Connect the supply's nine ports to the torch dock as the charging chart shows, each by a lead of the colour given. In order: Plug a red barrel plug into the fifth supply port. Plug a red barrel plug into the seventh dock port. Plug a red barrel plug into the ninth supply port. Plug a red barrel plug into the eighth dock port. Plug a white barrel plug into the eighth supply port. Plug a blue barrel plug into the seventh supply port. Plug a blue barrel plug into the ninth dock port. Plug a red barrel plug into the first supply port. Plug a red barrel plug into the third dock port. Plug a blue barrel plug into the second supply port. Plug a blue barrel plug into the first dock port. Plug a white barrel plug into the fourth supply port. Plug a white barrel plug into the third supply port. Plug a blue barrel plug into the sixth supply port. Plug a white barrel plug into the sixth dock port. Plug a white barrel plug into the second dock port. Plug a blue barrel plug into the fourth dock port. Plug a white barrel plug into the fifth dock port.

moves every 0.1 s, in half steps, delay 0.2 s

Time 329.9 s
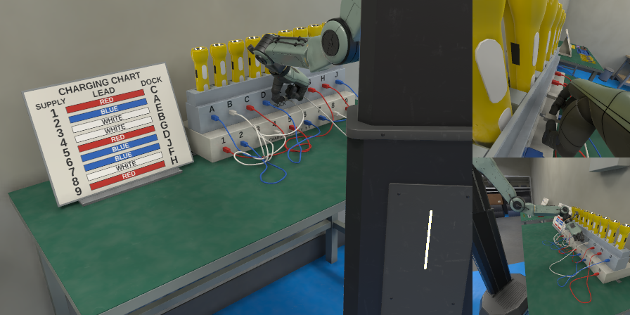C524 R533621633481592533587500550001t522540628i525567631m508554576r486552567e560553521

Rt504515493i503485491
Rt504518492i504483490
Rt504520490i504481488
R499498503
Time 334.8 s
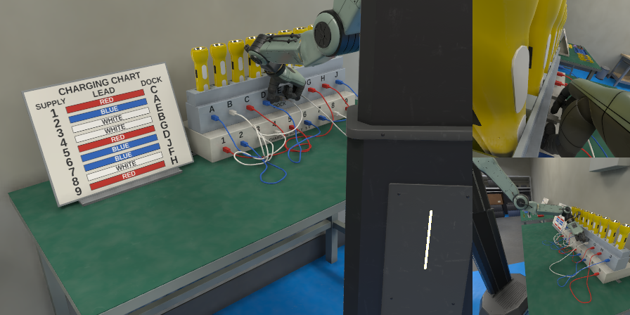C524 R532621636483592534589499546014t522533628i524578630m508553580r486550572e556549526

Rt500502500m500499506
Rm500499504
R499498498
R506490487
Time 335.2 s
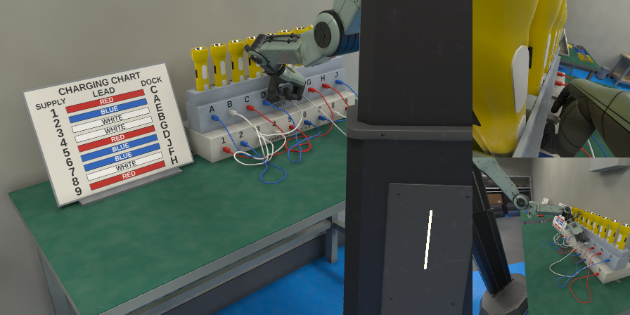C524 R532621636483592534589499546012t522534628i523578630m508553588r486549579e556549526

R516478472500502500500
R522466451503508501500
R523458434505514503500
R516454419505516503500
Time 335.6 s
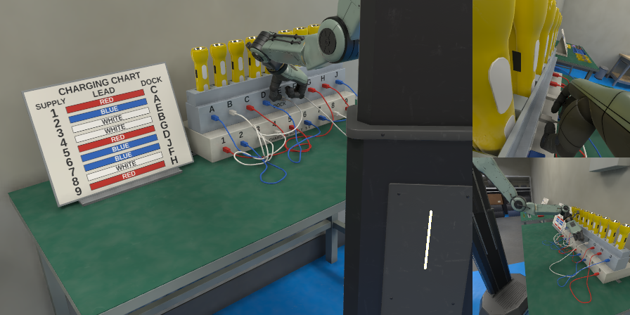C524 R534618632483592534589500545012t522535628i523578630m508552589r486549579e558552522

R503454405505516503500
R486458393503512501500
R470466390
R459474393
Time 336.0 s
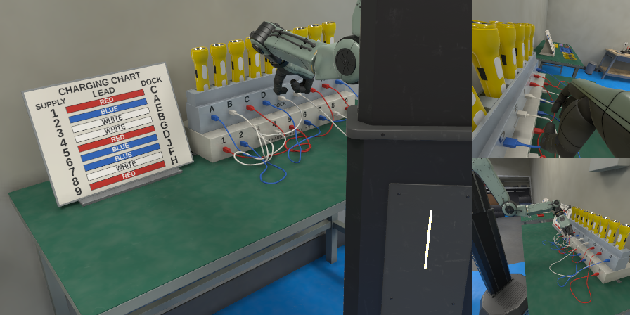C524 R536608613485590540594500535011t522535628i523578630m508552589r486549579e564560506

R449482397
R446488406
R450492424
R460494442
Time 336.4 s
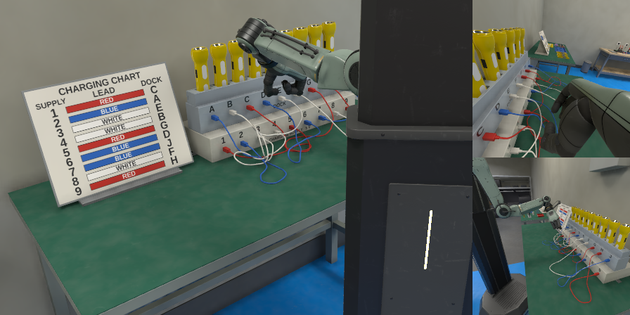C524 R527602589486590540594500533011t522535628i523578630m508552589r486549579e567564493

R469498457
R481500475
hold
R497500499
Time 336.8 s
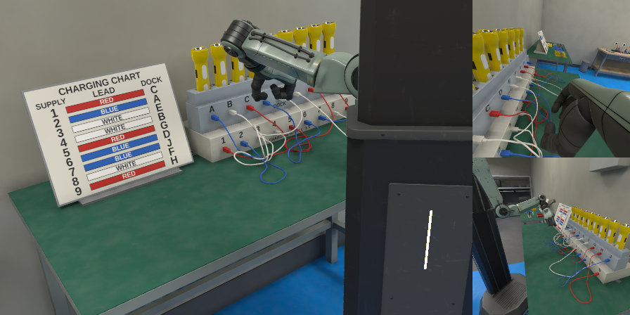C524 R519601578486590540594500534011t522535628i523578630m508552589r486549579e567564489

hold
hold
hold
R502498499
hold
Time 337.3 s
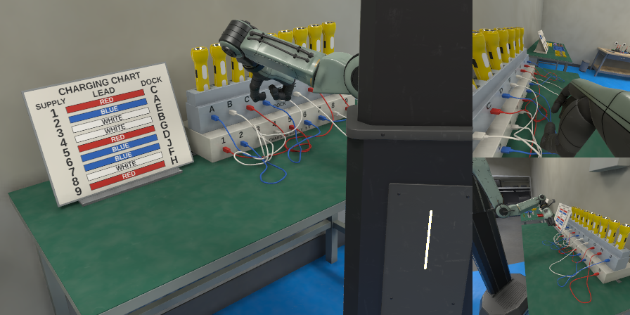C524 R518601577486591540594500534011t522535628i523578630m508552589r486549579e566564489

hold
hold
hold
hold
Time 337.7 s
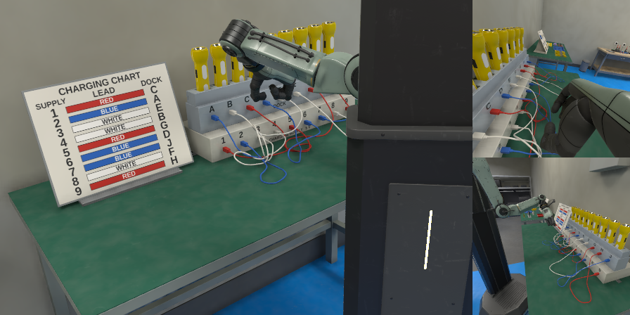C524 R518601577486591540594500534011t522535628i523578630m508552589r486549579e567564489

hold
hold
hold
hold
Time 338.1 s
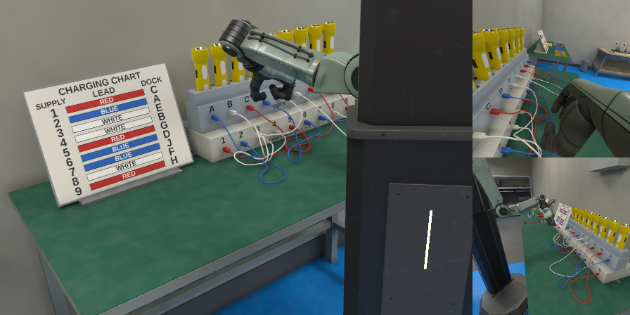C524 R518601577486591540594500534011t522535628i523578630m508552589r486549579e567564489

done
